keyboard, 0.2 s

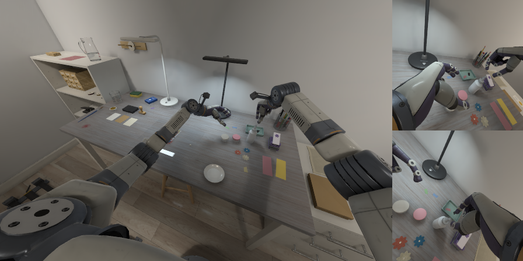R 332 413 567, 0 100 -1, 14 1 99, 12, tips 15 27 125, 15 66 125, 6 44 75, -10 40 67, -22 39 60. L 168 434 593, 77 54 -34, -40 0 -92, 80, tips 15 1 124, 24 -94 125, 6 -94 125, -10 -41 66, -22 -39 60. Base. Camera 585, 0 66 75, 100 0 0

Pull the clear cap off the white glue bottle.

R> f4 L> d42 f15 w11 k2 l3
